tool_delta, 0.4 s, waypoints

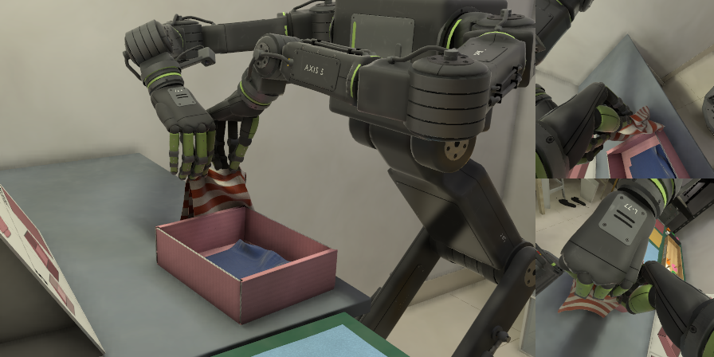R -107 295 952, 4 100 1, 63 -2 -78, 0, tips 16 38 124, 25 49 125, 5 49 126, -12 47 122, -28 49 109. L -53 299 1010, -11 99 -5, 62 3 -78, 0, tips 13 -39 125, 22 -50 125, 5 -50 127, -12 -47 122, -27 -49 109. Base. Camera 438, 1 31 95, 100 -3 0

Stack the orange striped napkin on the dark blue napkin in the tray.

R455534511500500500500t502527488i494486493m501492496r500500500l500500500 L456534515500500500500t503483494i498508497m500506497r500500500l500500500 B500500500
